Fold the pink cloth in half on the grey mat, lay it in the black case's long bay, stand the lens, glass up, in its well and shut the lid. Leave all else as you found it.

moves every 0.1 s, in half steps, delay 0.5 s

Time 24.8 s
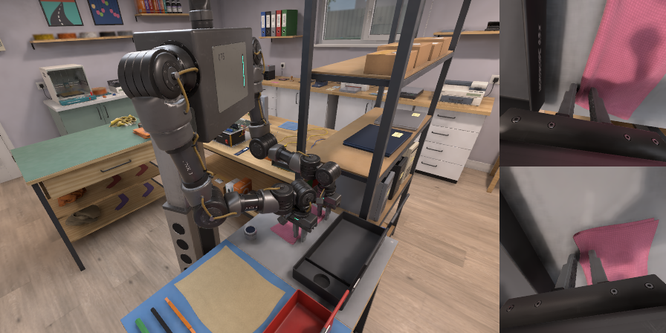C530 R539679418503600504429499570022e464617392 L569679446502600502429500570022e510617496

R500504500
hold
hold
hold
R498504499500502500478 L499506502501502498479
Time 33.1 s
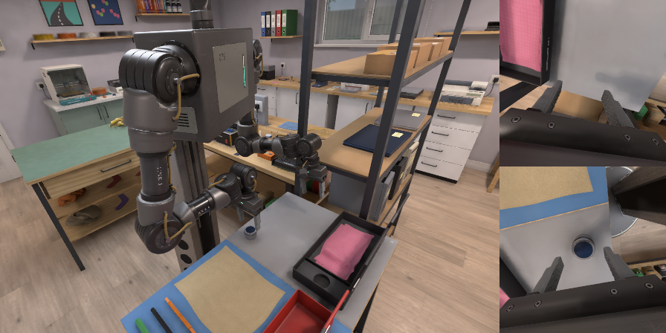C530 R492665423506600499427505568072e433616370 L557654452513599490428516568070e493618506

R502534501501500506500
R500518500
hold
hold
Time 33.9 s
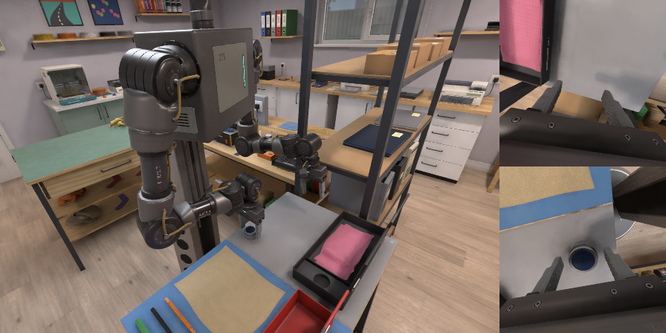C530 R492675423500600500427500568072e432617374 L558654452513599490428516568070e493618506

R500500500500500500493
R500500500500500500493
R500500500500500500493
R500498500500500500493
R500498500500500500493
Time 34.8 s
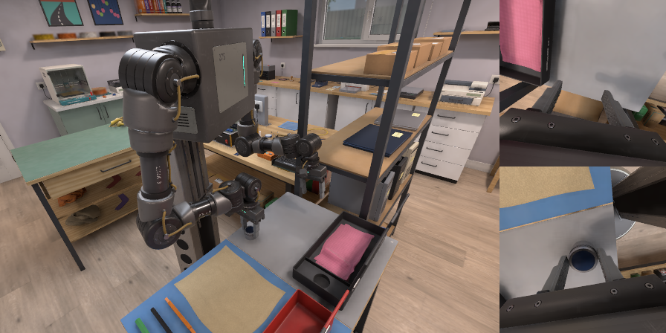C530 R492675423500600500427500568051e432617374 L557654452513599490428516568070e493618506

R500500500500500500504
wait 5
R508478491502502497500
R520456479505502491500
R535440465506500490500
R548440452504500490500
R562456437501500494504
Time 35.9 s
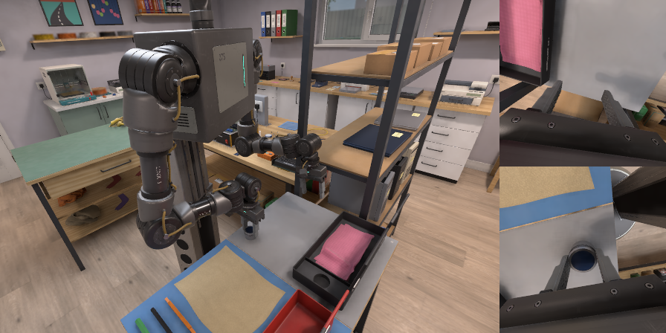C530 R492675423500600500427500568045e432617374 L557654452513599490428516568070e493618506

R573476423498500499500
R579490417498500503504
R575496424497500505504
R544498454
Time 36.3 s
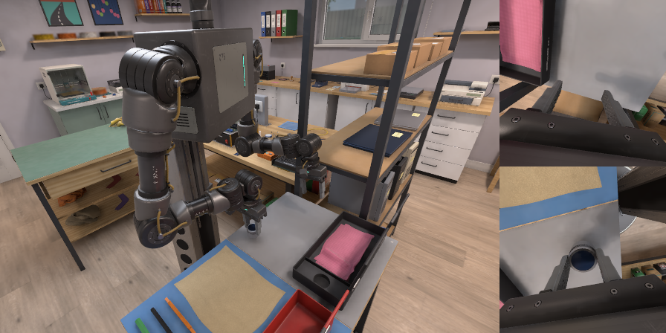C530 R495669421504600502428501569045e428616376 L558654452513599490428516568070e493618506

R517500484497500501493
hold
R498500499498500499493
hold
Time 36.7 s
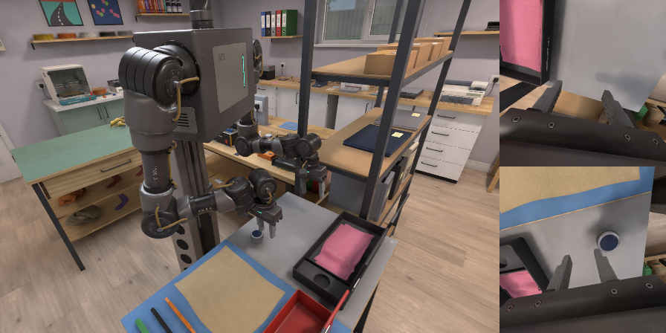C530 R510661406506600504427502569040e432617386 L557654452513599490428516568070e493618506

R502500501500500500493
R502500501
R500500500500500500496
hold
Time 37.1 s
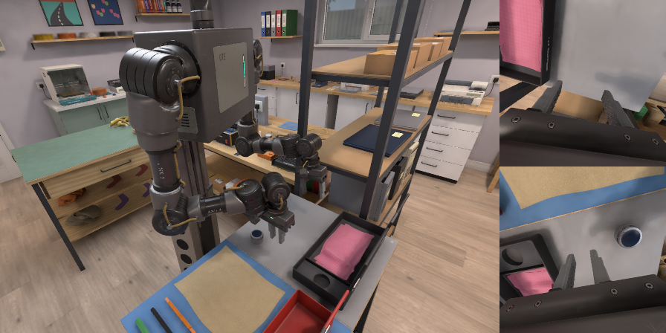C530 R515661400504600503427501569027e437618387 L558654452513599490428516568070e493618506

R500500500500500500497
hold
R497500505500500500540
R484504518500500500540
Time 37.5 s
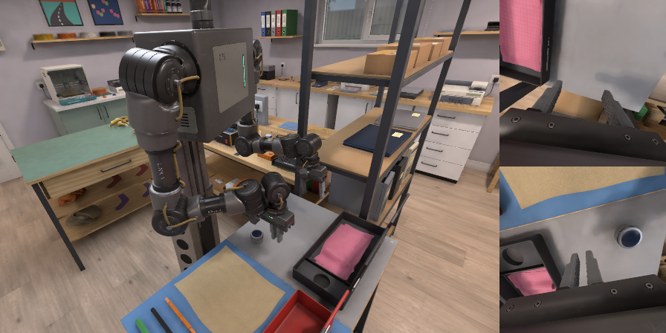C530 R516661400504600503427501569013e437618387 L558654452513599490428516568070e493618506

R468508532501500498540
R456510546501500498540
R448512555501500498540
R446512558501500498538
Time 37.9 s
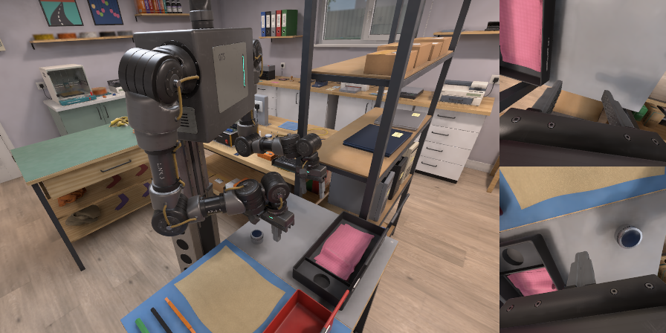C530 R515661400505600503427502569000e437618387 L557654452513599490428516568070e493618506

R449512553503500499500
R459510543
R472506530
R486502515
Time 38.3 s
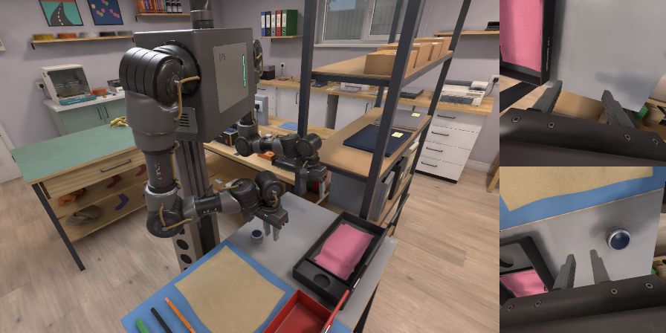C530 R510662406505600503427502569034e433617385 L558654452513599490428516568070e493618506

R494502506
hold
hold
R502520501498500503500
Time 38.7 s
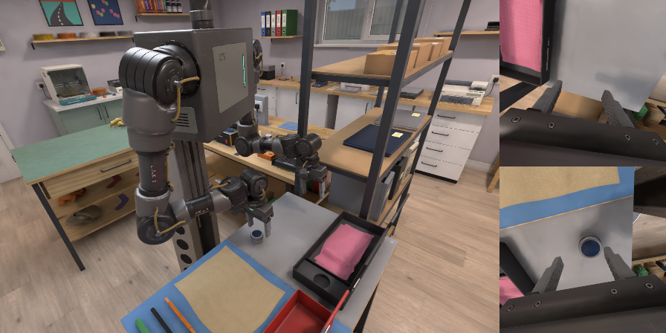C530 R500665416506600503427502569072e428616378 L557654452513599490428516568070e493618506

R502538501496500507500
R503546499495500509500
R503540499496500507500
R500526500
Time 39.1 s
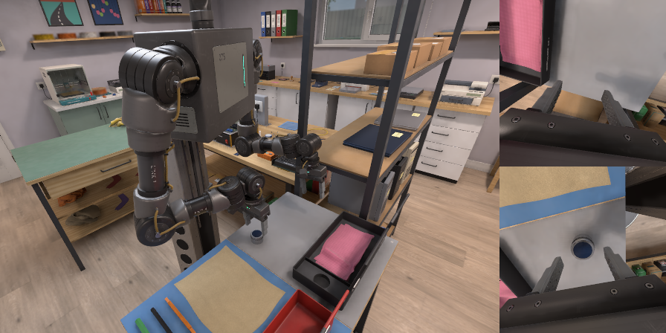C530 R498665418506600504427502569072e428616377 L557654452513599490428516568070e493618506

hold
R500500500
hold
hold
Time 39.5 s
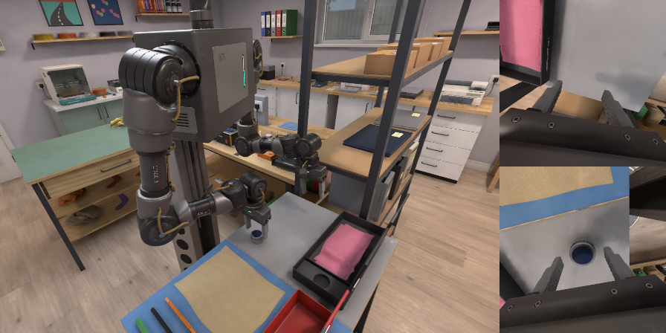C530 R498671418502600501427501569072e431617377 L557654452513599490428516568070e493618506

R500500500500500500492
R500500500
hold
R500500500500500500492
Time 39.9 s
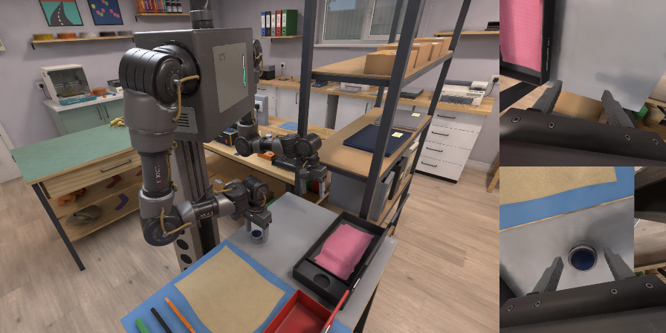C530 R498675418500600500427500569072e432617377 L557654452513599490428516568070e493618506

hold
R500500500500500500492
hold
R500500500500500500492
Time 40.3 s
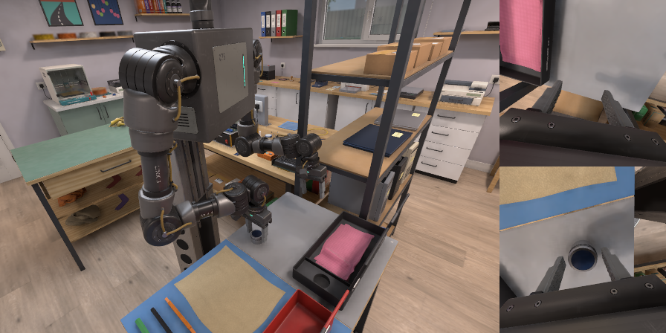C530 R498675418500600500427500569064e432617377 L557654452513599490428516568070e493618506

hold
R500500500500500500492
hold
R500500500500500500492
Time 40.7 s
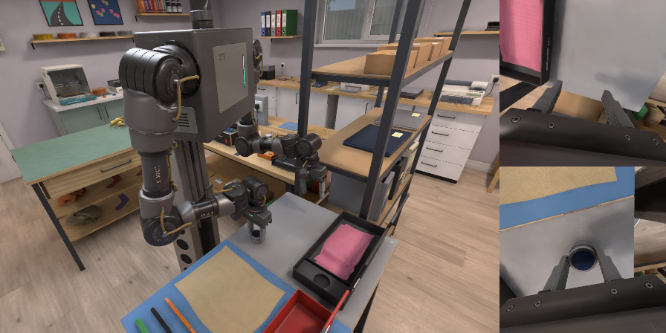C530 R498675418500600500427500569048e432617377 L557654452513599490428516568070e493618506

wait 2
R509480494504500498500
R517460484505500496500
R526444474508500495500
R536442461506498494500
R550454446505500496500
R562470433
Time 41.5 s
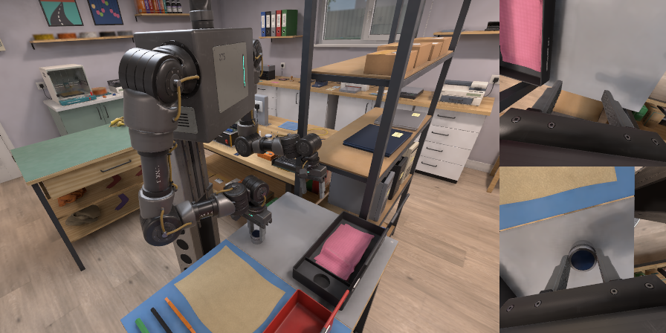C530 R498675418500600500427500569045e432617377 L557654452513599490428516568070e493618506

R571484426496500502500
R575492424
R576496422493500503500
R573496423493500503500
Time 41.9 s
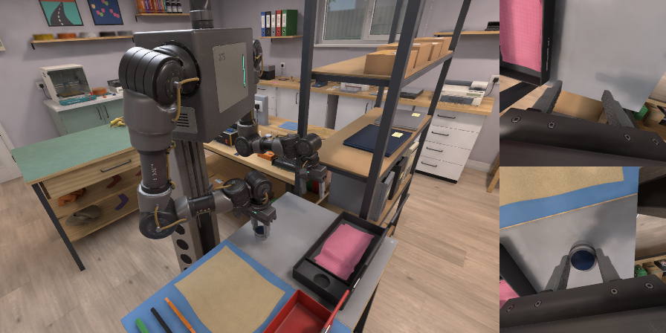C530 R503665413503600506427499568045e428617385 L557654452513599490428516568070e493618506

R571496426493500503500
R566496430495500504500
R554496446496500502500
R536496464
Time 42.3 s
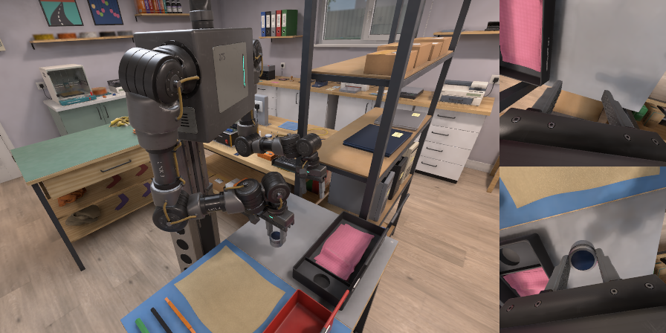C530 R517661399503600505427499568045e439618391 L557654452513599490428516568070e493618506

R516498482
R504498493
hold
hold
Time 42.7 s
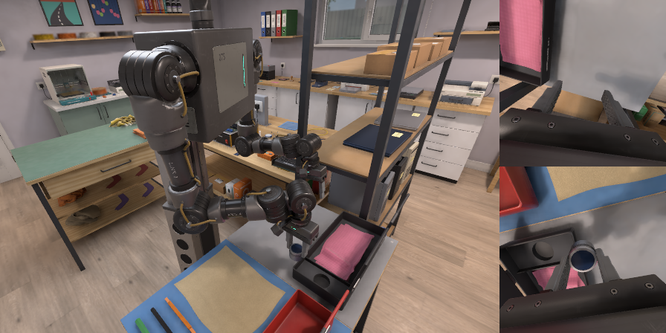C530 R531660384500600501427499568045e455618388 L557654452513599490428516568070e493618506

hold
R513502487
R527504472
R538506460
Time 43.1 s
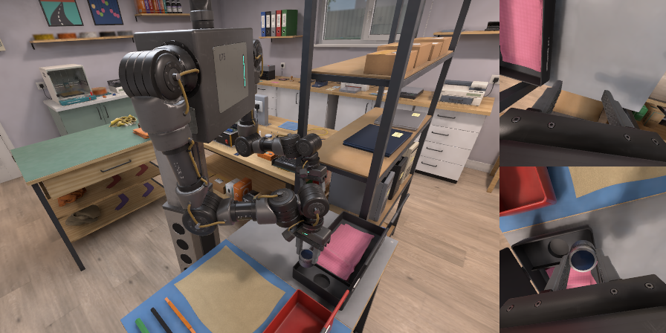C530 R536660379500600500427500568045e460617386 L558654452513599490428516568070e493618506

R541508457
R536516464
R526526474
R513532487
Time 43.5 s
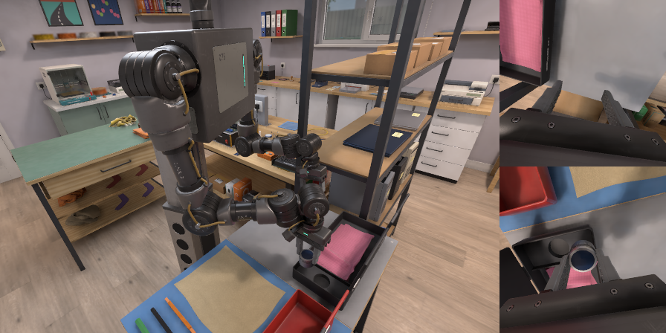C530 R537660379500600500427500568045e461617386 L557654452513599490428516568070e493618506

R504530493498500499500
R498520499
hold
hold
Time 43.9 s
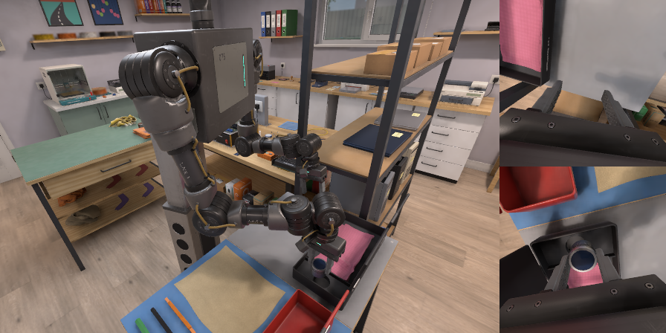C530 R545662371500600501427499568045e469616383 L558654451513599490428516568070e493618506

hold
R500502500
R500506500
R500510500
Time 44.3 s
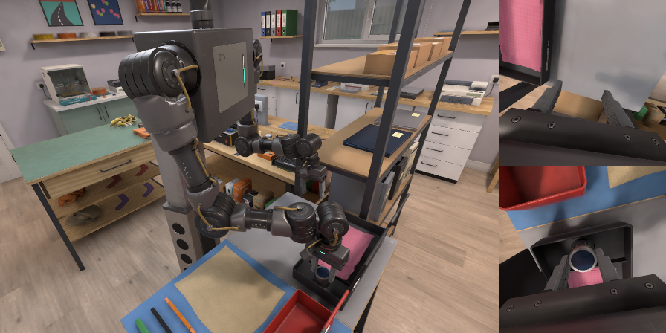C530 R547668369500600500427500568045e470615381 L557654452513599490428516568070e493618506

R500510500
R500510500
R502512501
R499512502
R499512502
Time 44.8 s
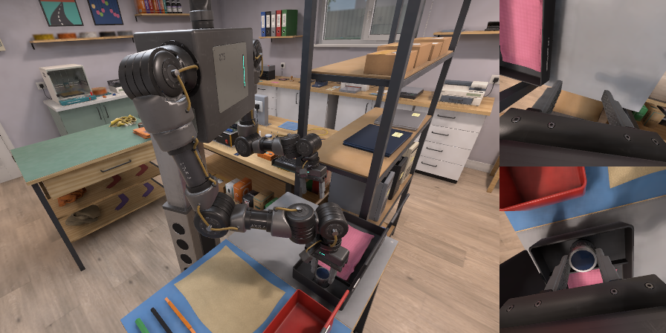C530 R547669369500600500427500568045e470616381 L557654452513599490428516568070e493618506

R500510500
R500510500
hold
R500500500
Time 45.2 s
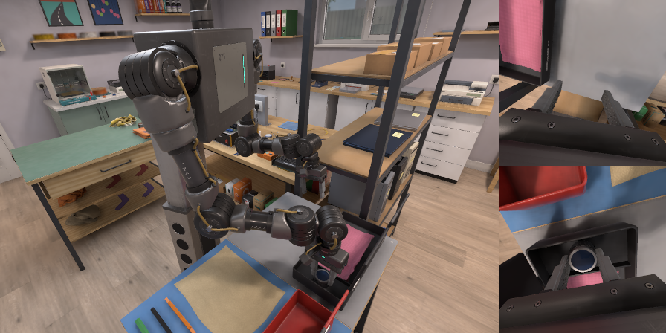C530 R547672369500600500427500568045e470615381 L557654452513599490428516568070e493618506

hold
hold
hold
hold
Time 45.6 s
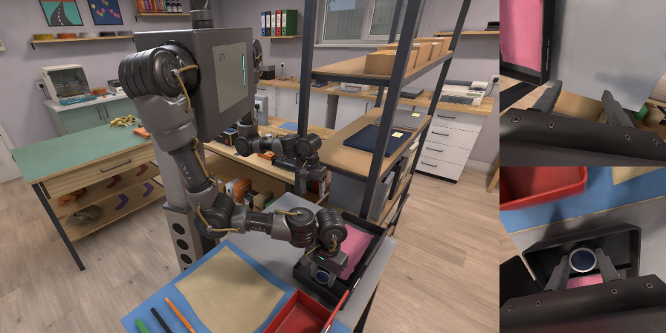C530 R547673369500600500427500568045e470615381 L557654452513599490428516568070e493618506

hold
R500500500500500500518
hold
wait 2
R499494502
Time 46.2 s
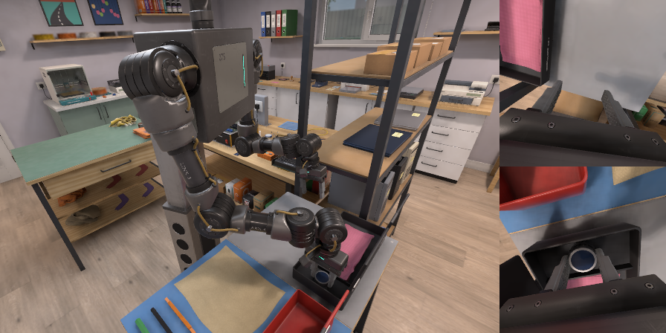C530 R547673369500600500427500568045e470615381 L557654452513599490428516568070e493618506

R500476500
R500454500
R503432502500500496500
R507420504498500487500
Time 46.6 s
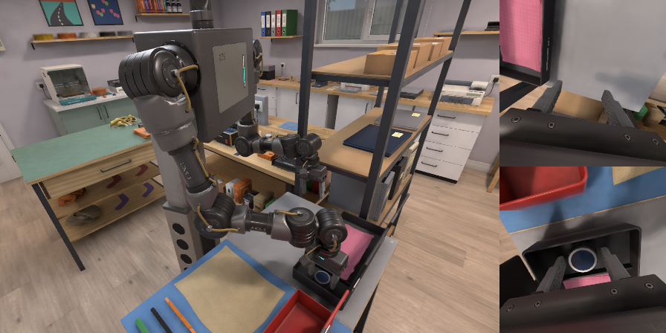C530 R547673369500600500427500568063e470615381 L557654452513599490428516568070e493618506

R512414507497500477500
R515414509497500467500
R520412510496502465500
R526408507494502464500
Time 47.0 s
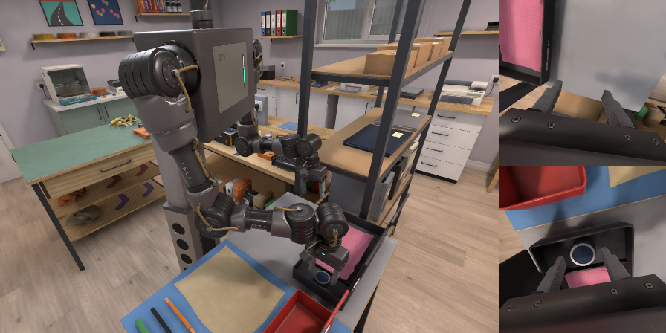C530 R547667369501600500427501568063e470616381 L557654452513599490428516568070e493618506

R538402500493500465500
R546400491492500467500
R555402482490502470500
R562414475490502475500
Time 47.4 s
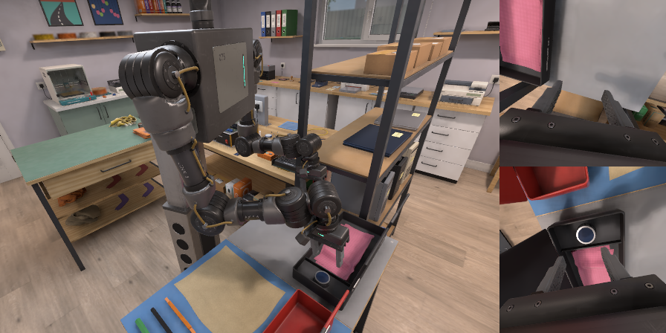C530 R549650371518598498428514568063e467616385 L558654452513599490428516568070e493618506

R565444467491502480500
R563478459491502485500
R554518458493502489500
R544540459495502492500
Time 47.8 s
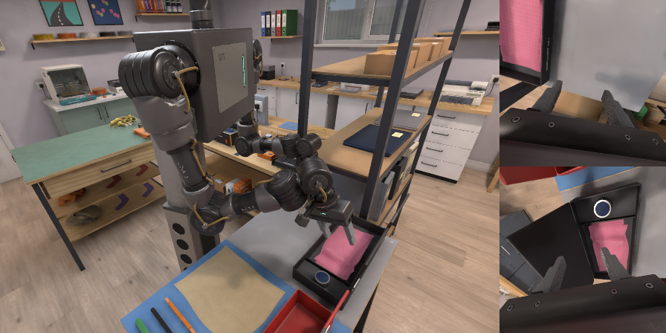C530 R557630370541591493435534567063e466616385 L557654452513599490428516568070e493618506

R532544468496500495500
R524534477496500495500
R512520488
hold
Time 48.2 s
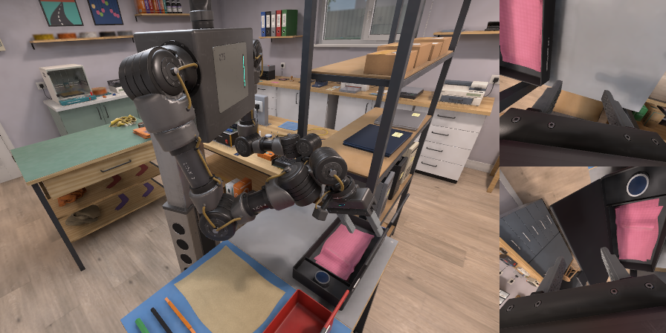C530 R570621363552584487441547566063e474614377 L558654452513599490428516568070e493618506

hold
hold
hold
R482506517502500501500
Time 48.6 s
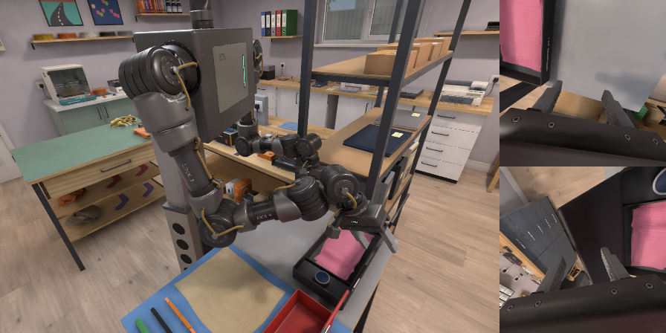C530 R576628357555582484443551565063e475613371 L557654452513599490428516568070e493618506

R464512536503500502500
R443512554507498504500
R435508561510496506500
R427510570511496509500
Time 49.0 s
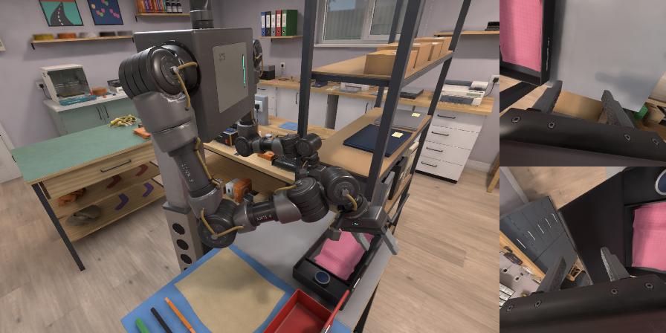C530 R577629357555582484443551565063e475613370 L557654452513599490428516568070e493618506

R428514571513496510500
R430522568512496512500
R432532564510498513500
R436544562507498516500
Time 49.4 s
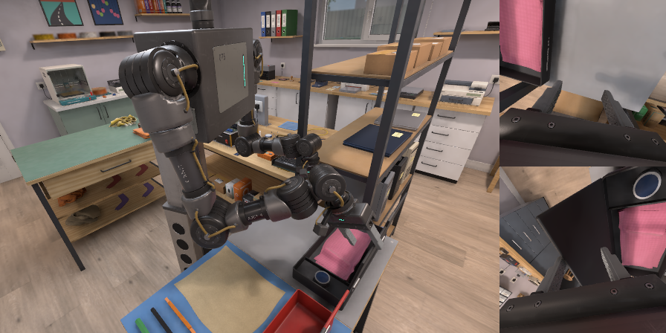C530 R569630365554583487442548566063e469615372 L558654451513599490428516568070e493618506

R439556557507498516500
R446568549507498516500
R454574544507500516500
R465576535505500515500
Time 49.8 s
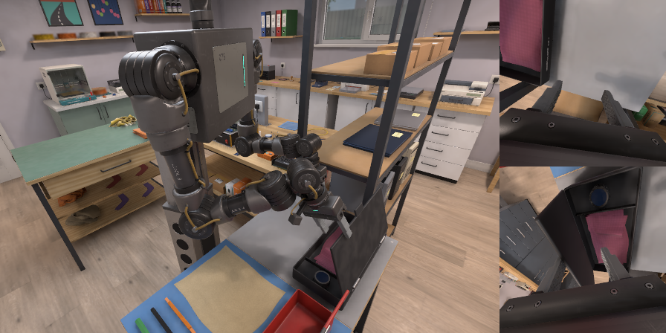C530 R554634378548588495437538568063e458618383 L558654452513599490428516568070e493618506

R472576527504500512500
R481570519502498508500
R487560513500498507500
R494548506
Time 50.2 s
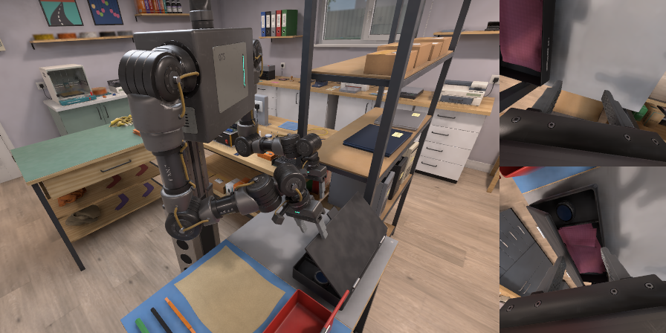C530 R542645389538592500433528568063e448618383 L557654452513599490428516568070e493618506

R498536503501500503500
R499526502
R500520500
R498516499
